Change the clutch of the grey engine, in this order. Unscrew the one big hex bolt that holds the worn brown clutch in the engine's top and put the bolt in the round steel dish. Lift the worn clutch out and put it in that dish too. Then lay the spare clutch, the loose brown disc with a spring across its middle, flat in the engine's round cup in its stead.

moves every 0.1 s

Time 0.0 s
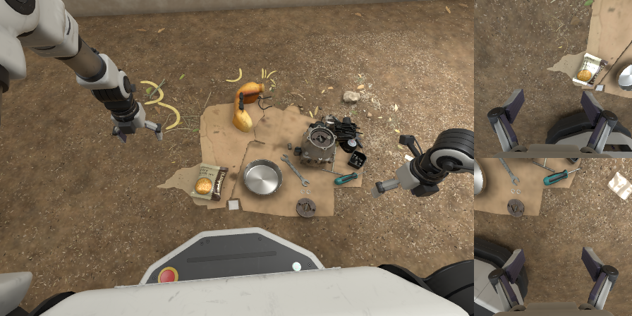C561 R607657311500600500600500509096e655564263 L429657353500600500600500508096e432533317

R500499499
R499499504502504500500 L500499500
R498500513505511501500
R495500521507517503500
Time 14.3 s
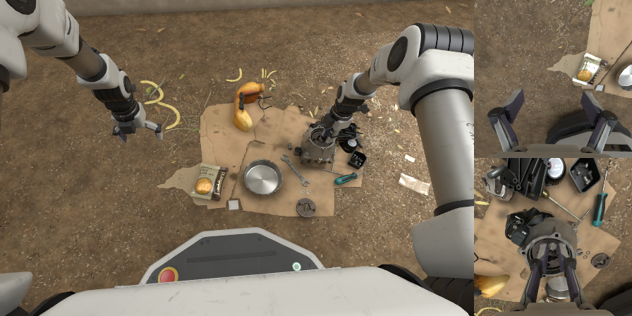C561 R584688378500600500524500403018e579568334 L429657353500600500600500508096e433533316

R499498504500564500500
R500498503500544500500
R500499501500516500492
R500499498500480500500
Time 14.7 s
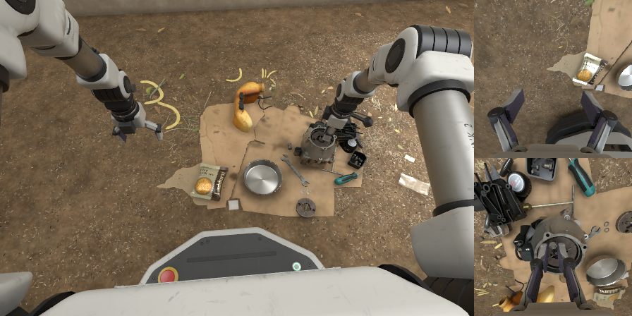C561 R584687380500600500466499406015e579569334 L429657353500600500600500509096e432532316

R500499496500452500500
R501499495500436500500
R502499495500437500494
R502499497500457500504
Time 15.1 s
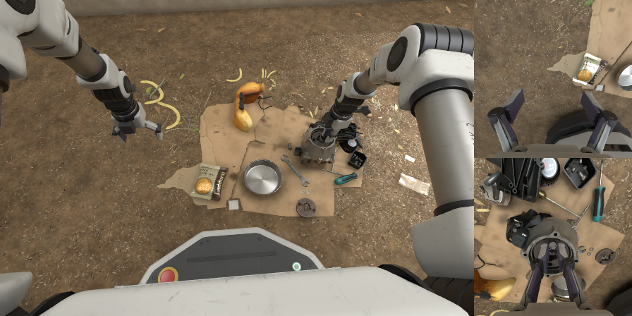C561 R584687378500600500534500406015e579568334 L429657353500600500600500509096e432533316

R501499499500483500510
R499499501500520500504
R498499502500548499500
R499500503500564499500
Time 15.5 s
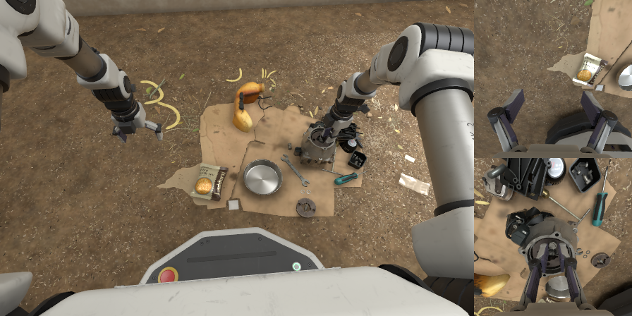C561 R584687378500600500524500403019e579568334 L429657353500600500600500508096e433533316

R500499504500563500500
R500499503500544500500
R500499501500517500491
R500499498501480500500
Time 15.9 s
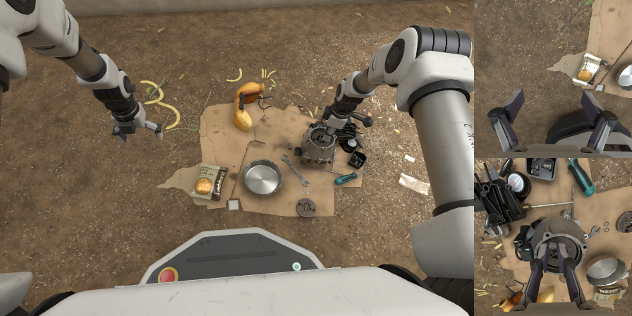C561 R584687380500600499466499406015e578569334 L429657353500600500600500509096e432532316

R501499496501452500500
R501499495500436500500
R502499495500435500494
R502499497500455500504
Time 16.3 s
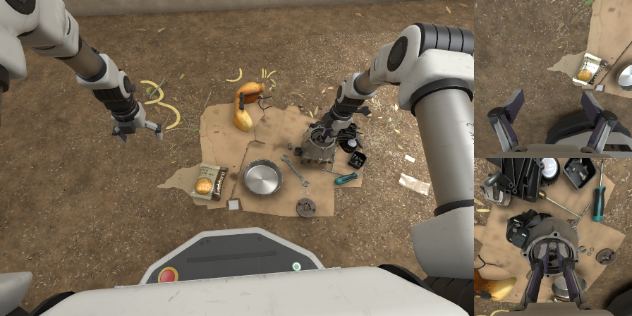C561 R584687378500600500534500406015e579567334 L429657353500600500600500509096e432533316

R501499499500484500510
R499499501499520499504
R498499502499548499500
R499499504500563499500
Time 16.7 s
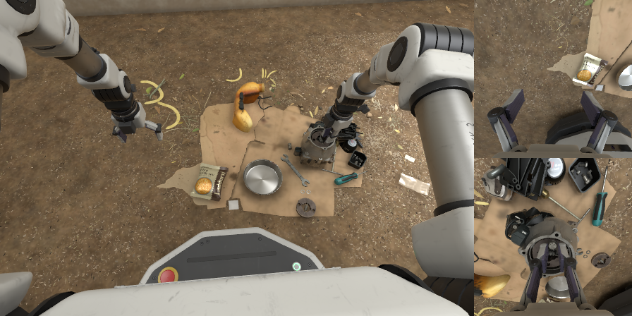C561 R584687378500600499524499403019e579568334 L429657353500600500600500508096e433533316

R500499504501563500500
R500499503500544500500
R500498501500516500491
R500498498500480500500
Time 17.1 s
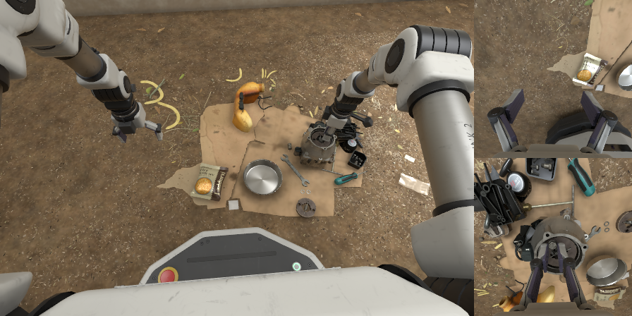C561 R584687380500600499466499406015e578569334 L429657353500600500600500509096e432532316

R501498496500452500500
R501498495500436500500
R502498495500436500495
R502499497500456500500
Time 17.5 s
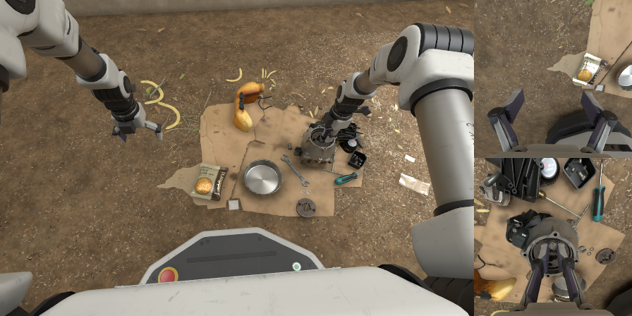C561 R584687378500600500533500406014e579567334 L429657353500600500600500509096e432532316

R501499499500483500510
R499499501500519500505
R498499503500547500500
R499499503500564499500
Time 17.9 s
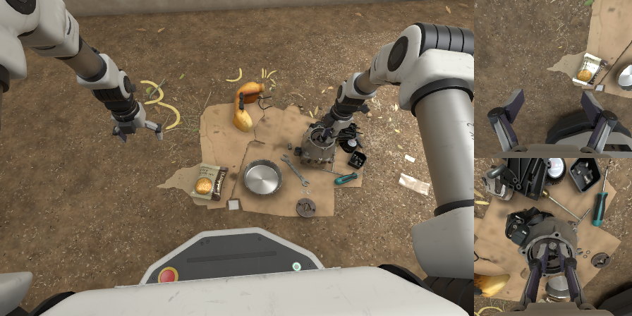C561 R584687378499600500524500403019e579568334 L429657353500600500600500508096e433533316

R500499504500563499500
R500499503500544500500
R500499501500516500491
R500498498500480500500
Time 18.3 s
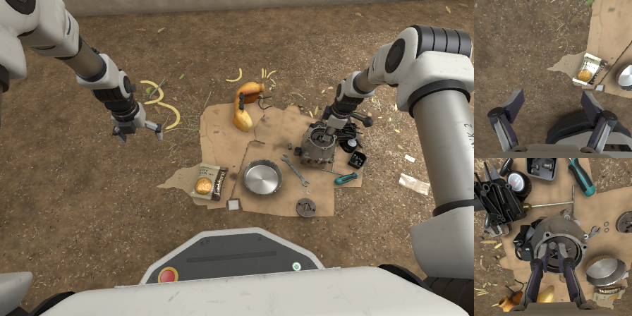C561 R584687380500600499466499406014e579569334 L429657353500600500600500509096e432532316

R501499496500453500500
R501499495500436500500
R502499495500437500496
R502499497500456500505
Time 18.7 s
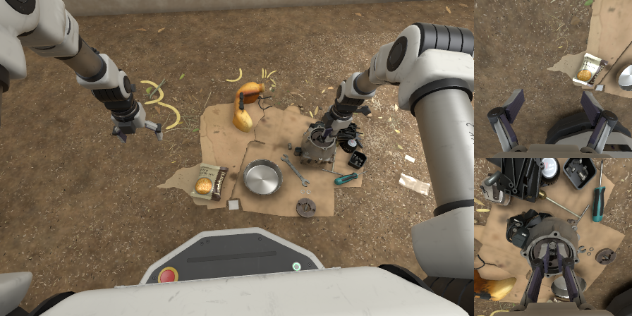C561 R584687378500600500534500406014e579567334 L429657353500600500600500509096e432533316

R501499499500480500500
R501499500
hold
hold
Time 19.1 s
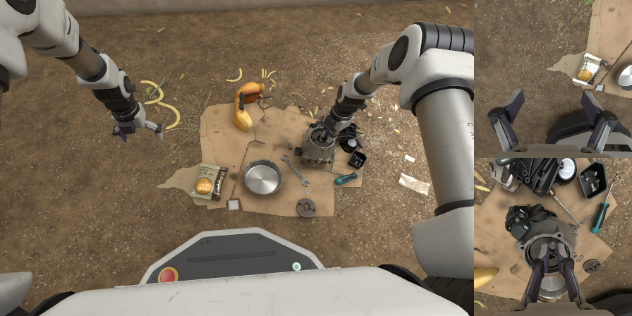C561 R584687378500600500550500413013e579567334 L429657353500600500600500508096e433533316

R500499501500524500510
R499499503500549499505
R499499504500566499500
R499499505500564499500
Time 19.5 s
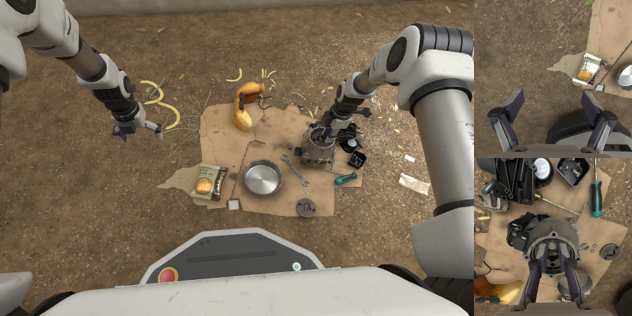C561 R584687379500600499503499400019e579568334 L429657353500600500600500508096e432532316

R500499503501544500500
R500499500501517500491
R500498498500480500500
R501498496500452500500
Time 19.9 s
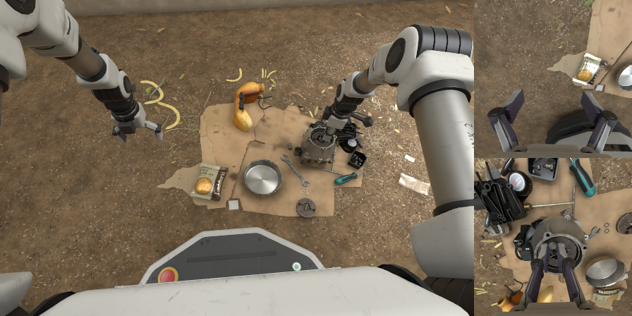C561 R584687379500600500474500404014e578568334 L429657353500600500600500509096e432532316

R501498495500436500500
R502498495500436500495
R502498497500456500500
R501498499500483500510
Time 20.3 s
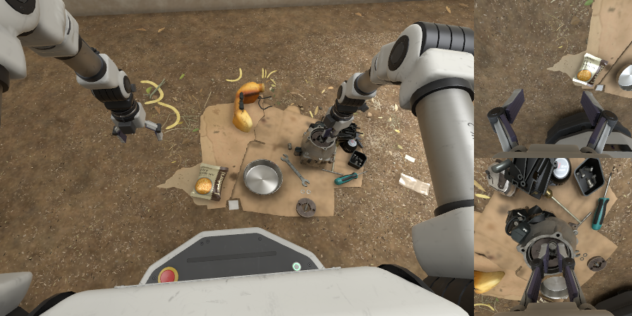C561 R584687378500600500546500411014e579567334 L429657353500600500600500508096e432532316

R499499501500520500504
R498499503499547499500
R498500503499564499500
R500499504500564499500
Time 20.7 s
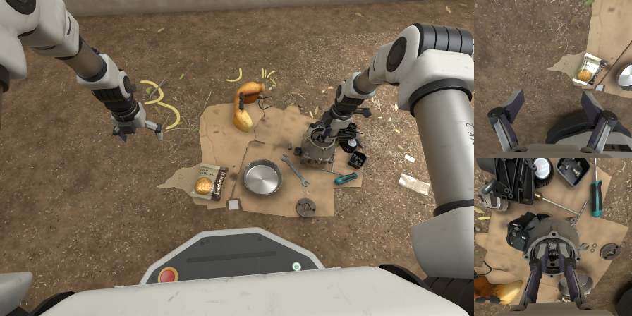C561 R584687379500600499503499400018e578568334 L429657353500600500600500508096e433533316

R500498503501544500500
R500498501501516500492
R500498498500480500500
R501499496500452500500
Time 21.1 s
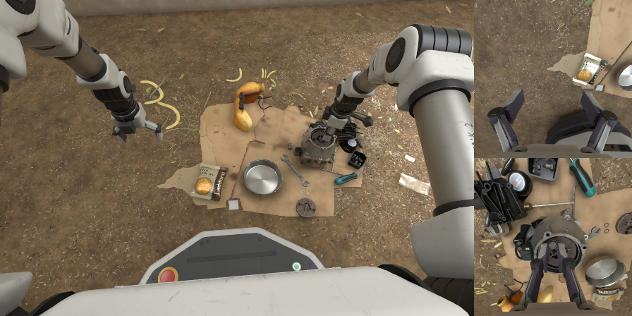C561 R584687379500600500474500403015e578568334 L429657353500600500600500509096e432532316

R501499495500437500500
R502499495500437500494
R502499497500456500504
R501499499500483500510
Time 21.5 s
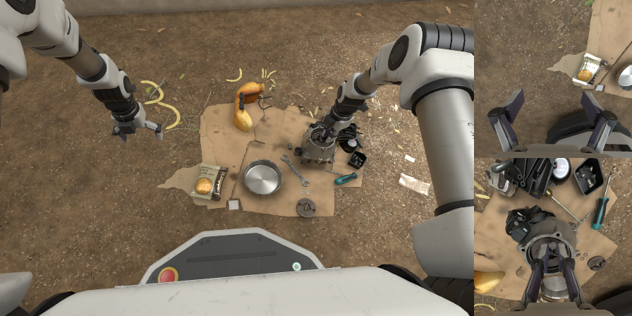C561 R584687378500600500546500411015e579567334 L429657353500600500600500508096e432533316

R500499501500519500504
R499499502499547500500
R499499503499564500500
R499499504500563499500
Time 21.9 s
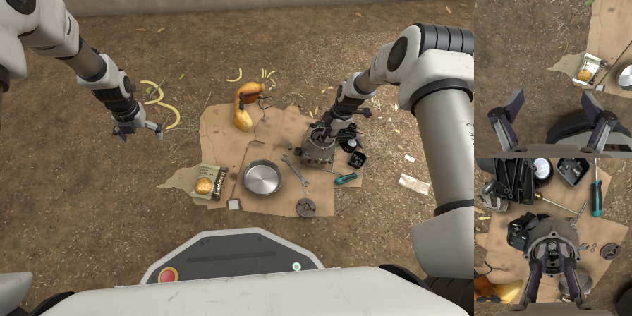C561 R584687379499600499503499400019e579568334 L429657353500600500600500508096e432532316

R500499503500544499500
R500499501500517500491
R500498498500480500500
R500498496501452500500
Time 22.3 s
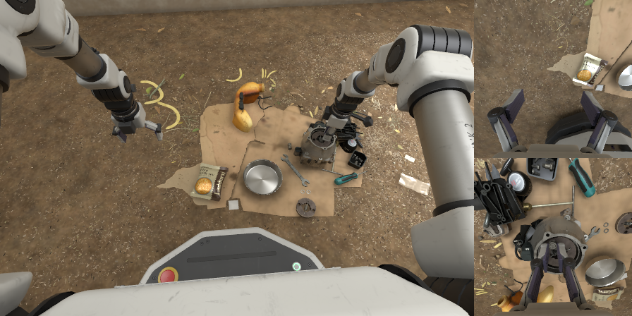C561 R584687379500600499474499404015e579568334 L429657353500600500600500509096e432532316

R501498495500436500500
R502499496500436500494
R502499497500456500504
R501499499500484500510
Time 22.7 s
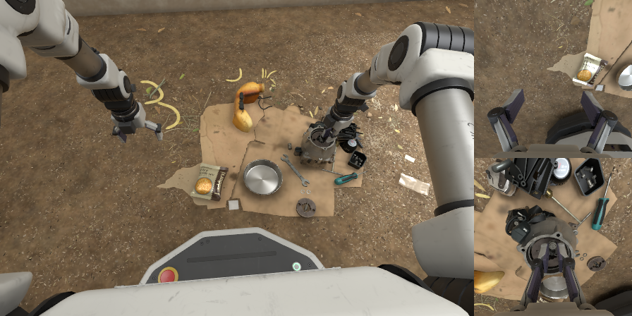C561 R584687378500600500547500412015e579567334 L429657353500600500600500509096e432532316

R499499501500520500504
R498499502499547499500
R499499503500564499500
R500498504500564500500
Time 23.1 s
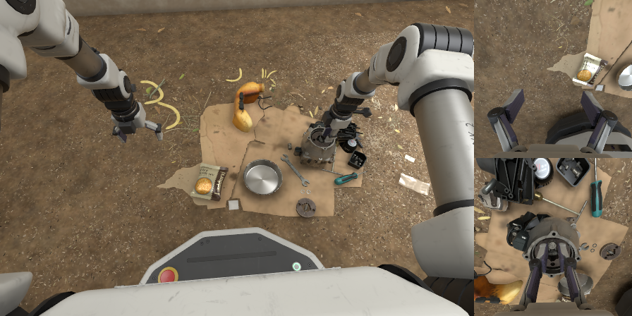C561 R584687379500600499503499400019e578568334 L429657353500600500600500508096e433532316

R500499503501544500500
R500499501500517500491
R500499498500480500500
R500499496500452500500
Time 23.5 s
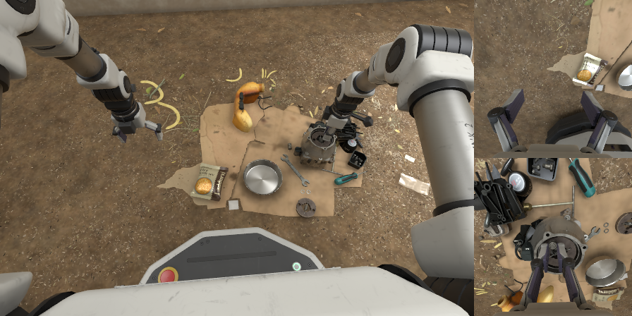C561 R584687379500600500473500404014e579568334 L429657353500600500600500509096e432532316

R501499495500436500500
R502499495500436500495
R502499497500456500500
R501499499500484500510
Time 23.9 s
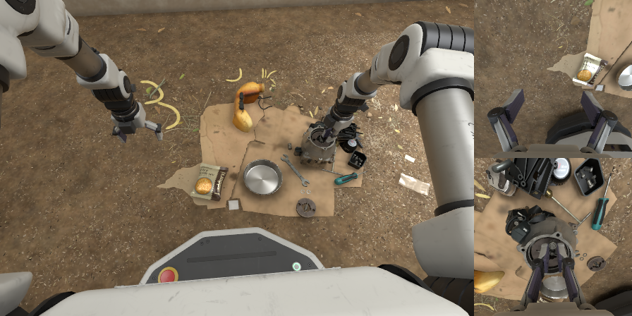C561 R584687378500600500547500412013e579567334 L429657353500600500600500509096e432533316

R499499501500520500505
R498499502500548500500
R498499503500564500500
R499499504500564500500
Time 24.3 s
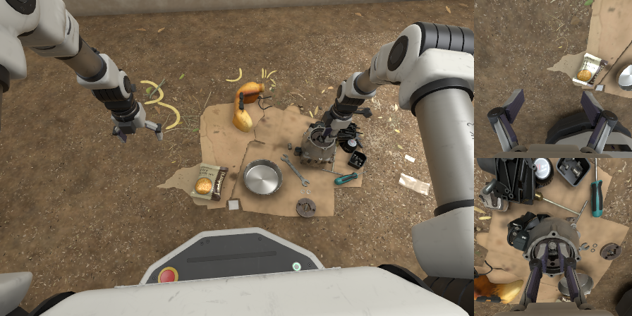C561 R584687379500600500502500400019e579567334 L429657353500600500600500508096e432533316

R500499503500543500500
R501499501500516500491
R501498499500480500500
R501499496500452500500
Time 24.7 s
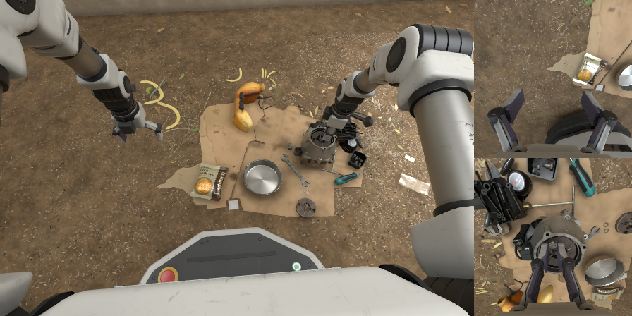C561 R584687379500600500473500404014e579568334 L429657353500600500600500509096e432532316

R501499495500436500500
R502499495500436500496
R502499497500456499505
R501499499500483499510
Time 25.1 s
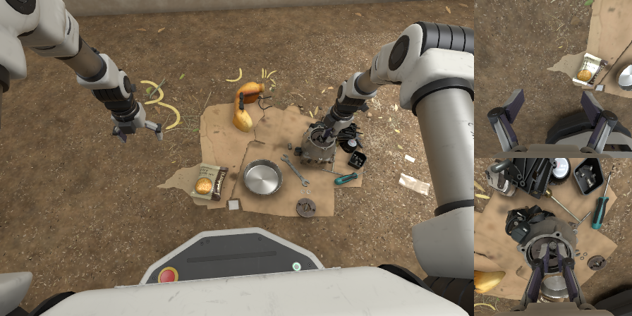C561 R584687378499600500546500411014e579567334 L429657353500600500600500508096e433533316

R500499501500519499505
R498499502500547500500
R498500503500563500500
R499499505500564500500
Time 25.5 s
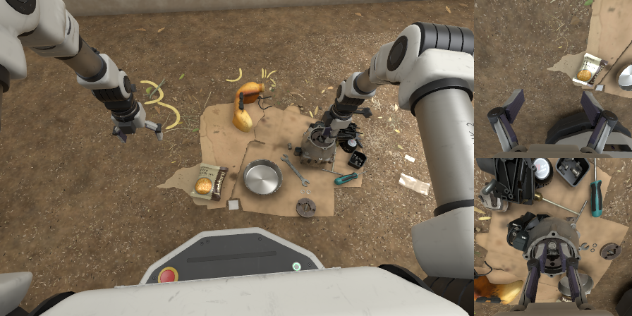C561 R584687379500600500502500400024e579568334 L429657353500600500600500508096e432533316

R500499504500543500500
R500498501500516500490
R501498498500480500500
R501498496501452500500
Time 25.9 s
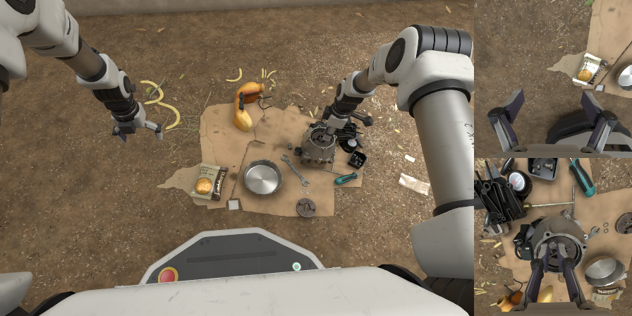C561 R584687379500600499474499403015e578568334 L429657353500600500600500509096e432532316

R502498495501436500500
R502498495500436500495
R502498497500456499500
hold
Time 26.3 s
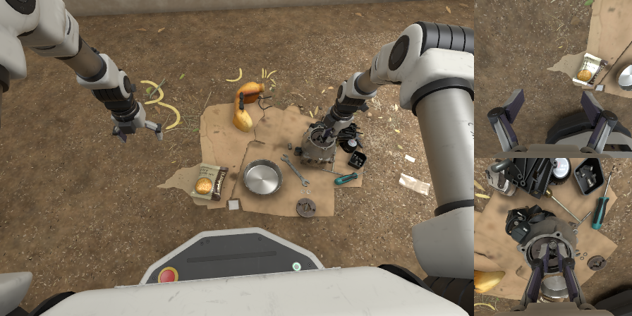C561 R584687378500600500546500411014e579567334 L429657353500600500600500508096e433532316

hold
R501498500500499500500 L499499499
hold
hold
